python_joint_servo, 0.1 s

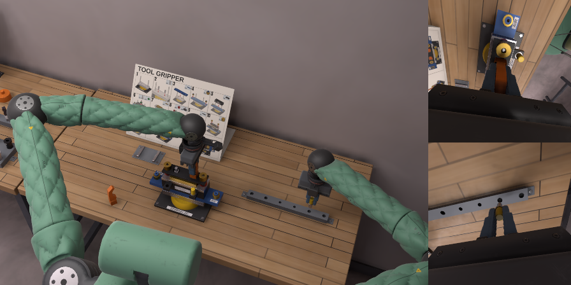R joints 101 51 -106 108 -86 80 55, 753 -260 88, 0 0 -100, 0 -100 0, 14. L joints 116 45 -111 120 -76 79 -19, 654 148 193, 0 0 -100, -100 0 0, 16. Torso joints 596. Base. Camera -379 -325 1566, 63 24 -74, 36 -93 0
right.servo_j([1.755, 0.898, -1.851, 1.881, -1.506, 1.403, 0.964])
right.gripper.move(0.014)
left.servo_j([2.018, 0.784, -1.934, 2.094, -1.324, 1.384, -0.340])
left.gripper.move(0.016)
torso.move(0.596)
base.move(0.000, 0.000, 0.000)

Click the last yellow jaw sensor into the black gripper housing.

right.servo_j([1.755, 0.900, -1.851, 1.881, -1.506, 1.402, 0.964])
right.gripper.move(0.000)
left.servo_j([2.020, 0.785, -1.932, 2.094, -1.321, 1.386, -0.340])
left.gripper.move(0.000)
